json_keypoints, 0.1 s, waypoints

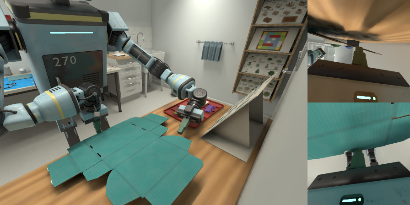R 269 -31 3, 0 0 -100, 0 -100 0, 0. L 599 188 64, 15 -90 -41, 99 13 6, 0. Base. Camera 854 -231 442, -63 63 -45, 71 71 1
{"right": {"points": [269.6, -31.7, 123.0, 269.3, -21.3, 3.0, 269.3, -41.3, 3.0]}, "left": {"points": [581.9, 295.8, 112.8, 609.3, 188.9, 64.6, 589.5, 186.3, 63.3]}, "base": [0.0, 0.0, 0.000]}

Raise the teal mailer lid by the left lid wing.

{"right": {"points": [269.1, -31.9, 119.4, 268.5, -21.4, -0.6, 268.6, -41.4, -0.7]}, "left": {"points": [581.7, 296.1, 112.7, 609.5, 189.2, 64.7, 589.6, 186.5, 63.4]}, "base": [-0.2, 0.3, 0.000]}
